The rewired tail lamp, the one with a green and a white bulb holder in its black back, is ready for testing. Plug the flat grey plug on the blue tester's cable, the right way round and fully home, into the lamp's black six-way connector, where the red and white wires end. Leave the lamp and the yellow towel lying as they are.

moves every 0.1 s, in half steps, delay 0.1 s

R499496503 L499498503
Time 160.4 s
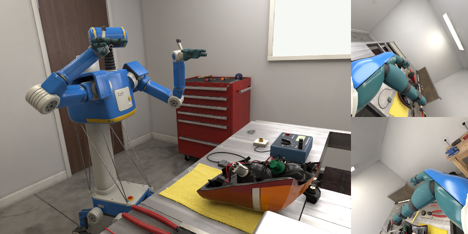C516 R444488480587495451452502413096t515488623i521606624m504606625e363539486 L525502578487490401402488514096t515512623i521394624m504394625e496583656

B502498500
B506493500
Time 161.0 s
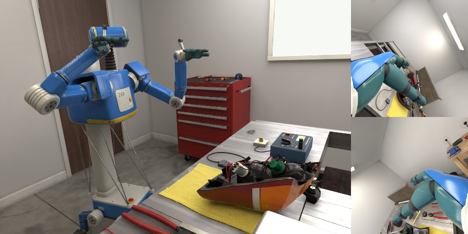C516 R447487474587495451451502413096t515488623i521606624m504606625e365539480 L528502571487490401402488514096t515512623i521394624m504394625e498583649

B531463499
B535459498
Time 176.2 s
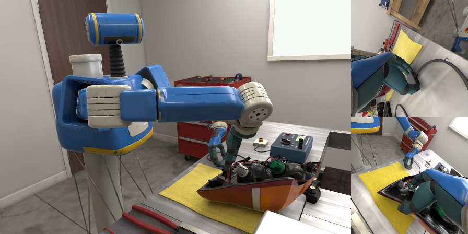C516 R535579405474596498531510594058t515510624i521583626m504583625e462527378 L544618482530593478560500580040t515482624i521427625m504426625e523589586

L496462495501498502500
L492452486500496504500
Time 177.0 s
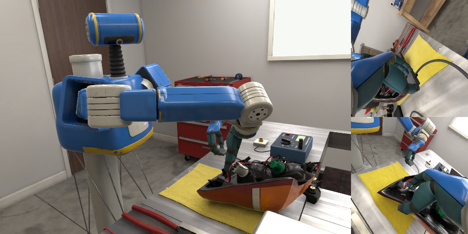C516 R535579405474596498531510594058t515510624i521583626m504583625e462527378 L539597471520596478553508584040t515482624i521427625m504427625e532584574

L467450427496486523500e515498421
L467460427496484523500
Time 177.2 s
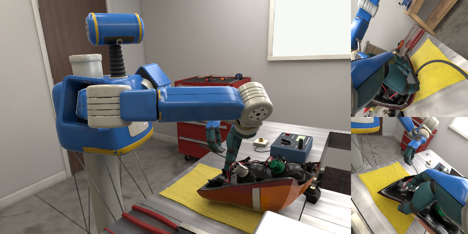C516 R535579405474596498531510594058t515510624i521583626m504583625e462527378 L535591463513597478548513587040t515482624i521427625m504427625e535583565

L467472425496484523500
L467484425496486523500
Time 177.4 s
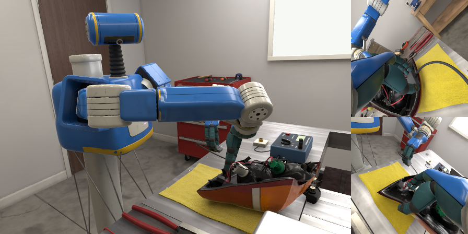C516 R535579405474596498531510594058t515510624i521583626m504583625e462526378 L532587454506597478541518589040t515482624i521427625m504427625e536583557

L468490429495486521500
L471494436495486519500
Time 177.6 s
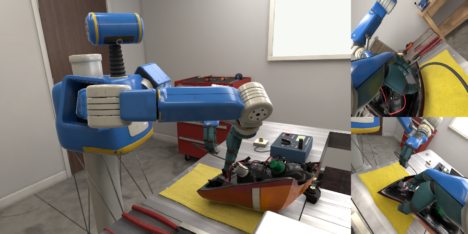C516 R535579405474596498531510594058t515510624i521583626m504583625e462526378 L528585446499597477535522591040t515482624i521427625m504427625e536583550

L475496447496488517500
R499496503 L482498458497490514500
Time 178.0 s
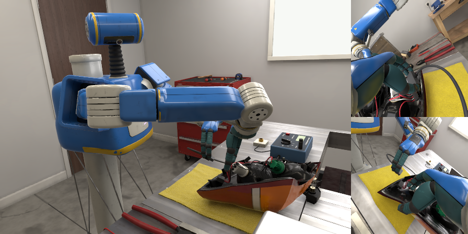C516 R535579405474596498531510594058t515510624i521583626m504583625e462526378 L523585433488596474523528593040t515482624i521427625m504427625e534585540

L498496501
hold
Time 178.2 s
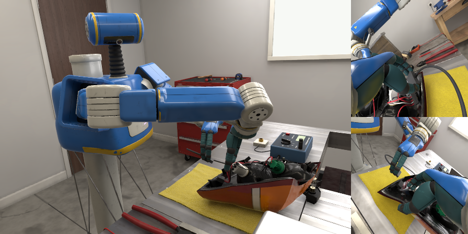C516 R535579405474596499531510594058t515510624i521583626m504583625e462526378 L522585432487595473522529593040t515482624i521427625m504427625e534585539

hold
hold
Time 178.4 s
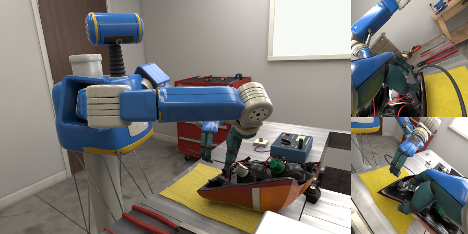C516 R535579405474596498531510594058t515510624i521583626m504583625e462526378 L522585432487595473522529593040t516481624i521427625m504427625e534585539

L499510503501500502500
L497522503501498504500
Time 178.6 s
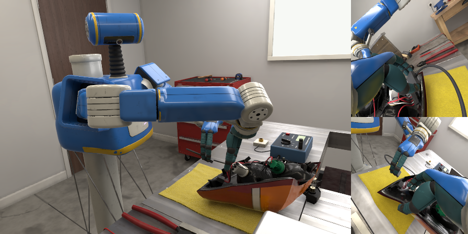C516 R535579405474596498531510594058t515510624i521583626m504583625e462526378 L522585432487595473522529593040t516481624i521427625m504427625e534585539

L499530503502498506500
L501532502502498506500
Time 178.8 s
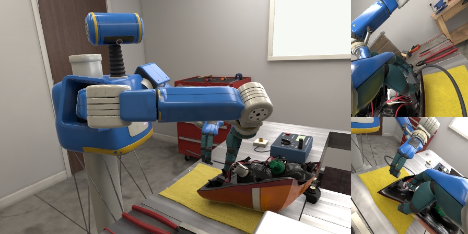C516 R535579405474596498531510594058t515510624i521583626m504583625e462526378 L522588432486595474521529593040t516481624i521427625m504427625e533587539

L503532501502498506500
L503532501502500506500
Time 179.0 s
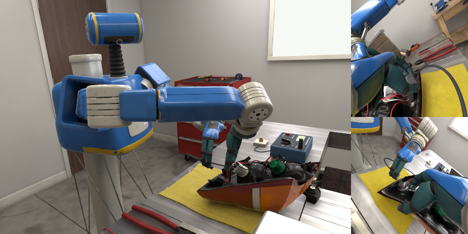C516 R535579405474596498531510594058t515510624i521583626m504583625e462526378 L522591432484595475520528594040t516481624i521427625m504427625e532588540

L504528500502500506500
L504520500
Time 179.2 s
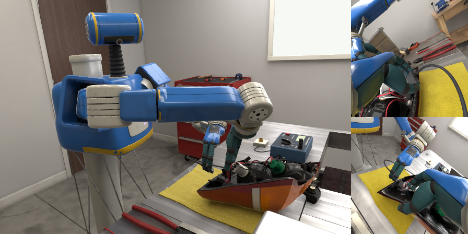C516 R535579405474596498531510594058t515510624i521583626m504583625e462526378 L522595432482595475519528594040t516481624i521427625m504427625e531590540

L506514500501498502500
L506508498
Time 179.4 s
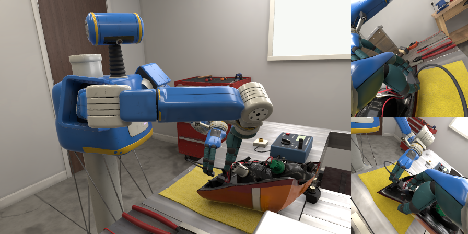C516 R535579405474596498531510594058t515510624i521583626m504583625e462526378 L523598431480595476518528594040t516481624i521427625m504427625e530591540

hold
hold
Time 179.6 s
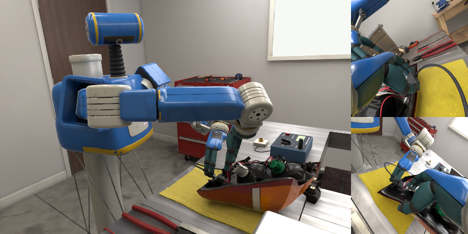C516 R535579405474596498531510594058t515510624i521583626m504583625e462526378 L524599431480595476518528594040t516481624i521427625m504427625e530591540

hold
L501496504
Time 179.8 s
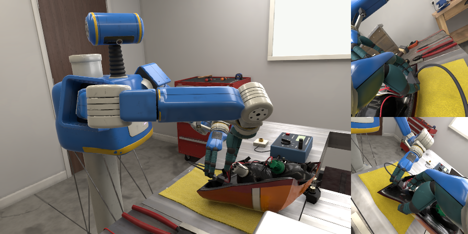C516 R535579405474596498531510594058t515510624i521583626m504583625e462526378 L524599431480595476518528594040t516481624i521427625m504427625e530591540

L505496502t502468491m501513496
L507498502
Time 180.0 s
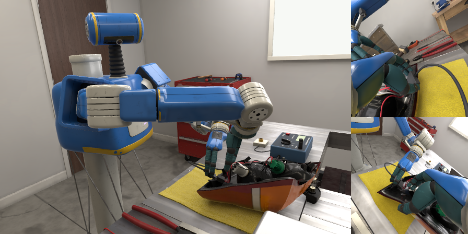C516 R535579405474596498531510594058t515510624i521583626m504583625e462526378 L524599431480595476518528594040t516481624i521427625m504427625e530591540

L507498502
L504498500497502497500
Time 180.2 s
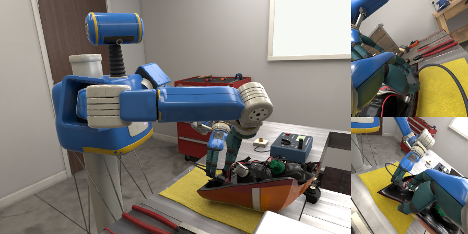C516 R535579405474596498531510594058t515510624i521583626m504583625e462526378 L525599431480595476518528595040t516481624i521427625m505427625e530591540

L502498499496502495500
L503500501497502493500
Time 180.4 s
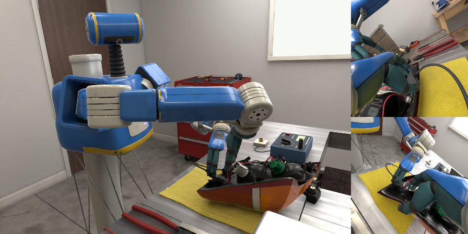C516 R535579405474596498531510594058t515510624i521583626m504583625e462526378 L526599430481595475519529594040t516481624i521427625m505427625e530591540

L503498501496502491500
L501498502497502493500
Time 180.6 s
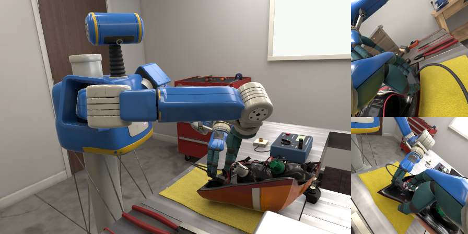C516 R535579405474596498531510594058t515510624i521583626m504583625e462526378 L526600430484595474520529594040t516481624i521427625m505427625e530591540

hold
hold
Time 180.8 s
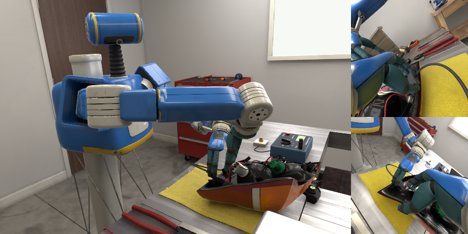C516 R535579405474596498531510594058t515510624i521583626m504583625e462526378 L526600430486595474522529593040t516481624i521427625m505427625e530591540

L499496503
hold
L501496502499500498500
L503498503498500494500
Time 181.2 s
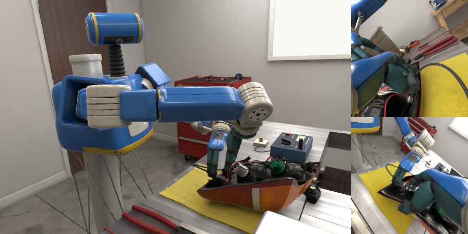C516 R535579405474596498531510594058t515510624i521583626m504583625e462526378 L526600430486595474522529593040t516481624i521427625m505427625e530591541

L503498503495502493500
L505500502496502495500
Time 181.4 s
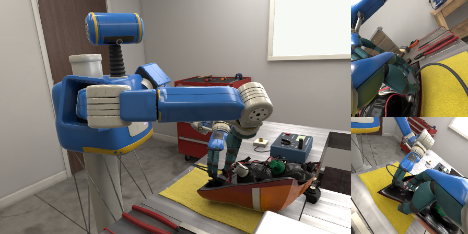C516 R535579405474596498531510594058t515510624i521583626m504583625e462526378 L527600430488595473522529593040t516481624i521427625m505427625e530591541

L507500502499500496500
L509498501
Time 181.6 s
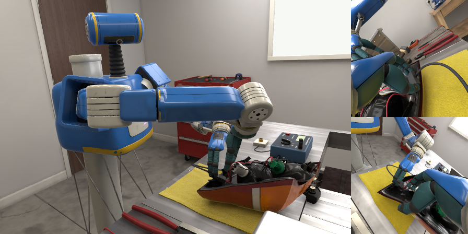C516 R535579405474596498531510594058t515510624i521583626m504583625e462526378 L528600430489595472523530592040t516481624i521427625m505427625e530591541

L506496500502500499500
L502494499504502499500
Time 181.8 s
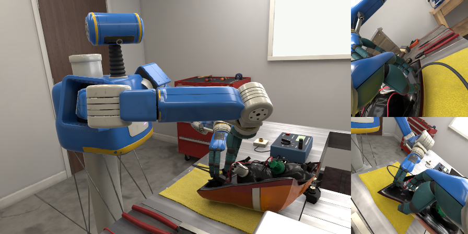C516 R535579405474596498531510594058t515510624i521583626m504583625e462526378 L529600430490595472523530593040t516481624i521427625m505427625e530591541

L497492499504502494500
L496488500507502491500
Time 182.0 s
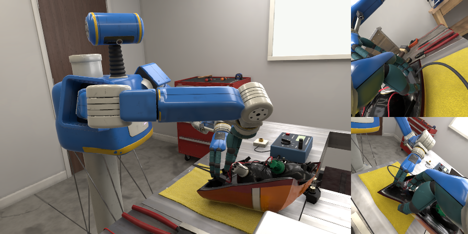C516 R535579405474596498531510594058t515510624i521583626m504583625e462526378 L529600430490596474524528593040t516481624i521427625m505427625e531590540

L493486498509504490500
L490486497511504489500
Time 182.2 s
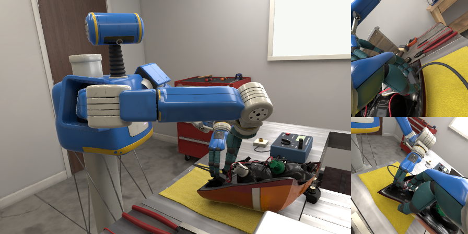C516 R535579405474596498531510594058t515510624i521583626m504583625e462526378 L529599429494597476526524593040t516482624i521427625m505427625e532588539

L492484497512504487500
L493484498512504487500
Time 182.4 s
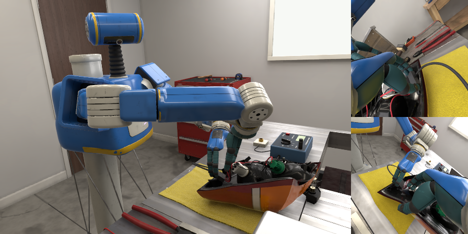C516 R535579405474596498531510594058t515510624i521583626m504583625e462526378 L528598429497598481529519594040t516482624i521427625m505427625e533586537

L494486500508504488500
L494488500507502491500
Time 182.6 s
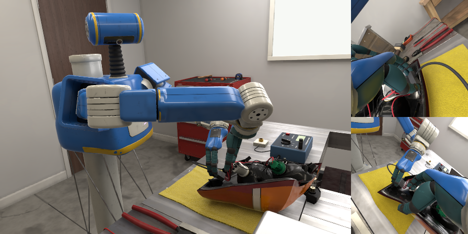C516 R535579405474596498531510594058t515510624i521583626m504583625e462526378 L527597429502599485531514594040t516482624i521427625m505427625e535583535

L496490500506502493500
L498492501
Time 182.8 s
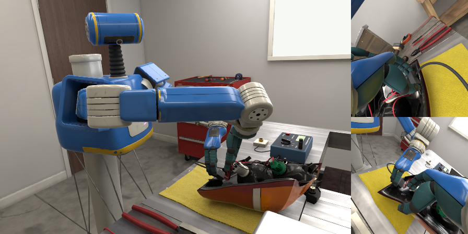C516 R535579405474596498531510594058t515510624i521583626m504583625e462526378 L527596428504599488532510594040t516482624i521427625m505427625e535581533

hold
L499494503499500498500
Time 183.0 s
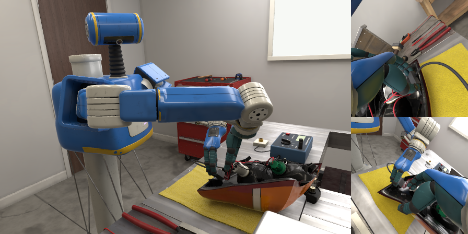C516 R535579405474596498531510594058t515510624i521583626m504583625e462526378 L527596428505599488532509594040t516482624i521427625m505427625e536580532

hold
hold
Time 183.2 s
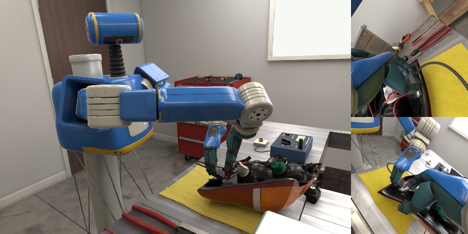C516 R535579405474596498531510594058t515510624i521583626m504583625e462526378 L527596428505599488532509594040t516482624i521427625m505427625e536580532

hold
hold
